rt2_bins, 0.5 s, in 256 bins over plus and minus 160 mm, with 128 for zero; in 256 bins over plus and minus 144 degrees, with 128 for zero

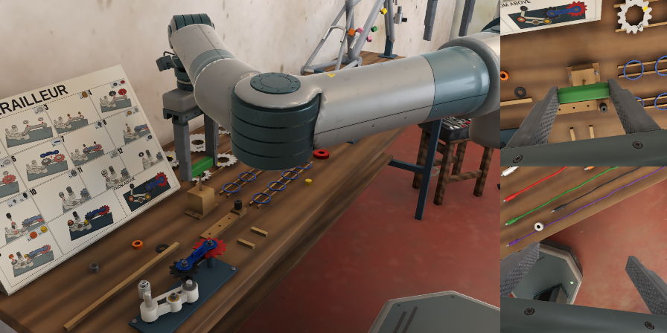R 327 -500 1009, 0 0 -100, -56 -83 0, 128. L 555 433 886, 0 0 -100, 0 -100 0, 71. Base. Camera 3 1075 1323, 49 -74 -46, -83 -56 0

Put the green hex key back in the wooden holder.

0 128 128 128 128 128 128 0 128 128 128 128 128 128 89 128 128 128
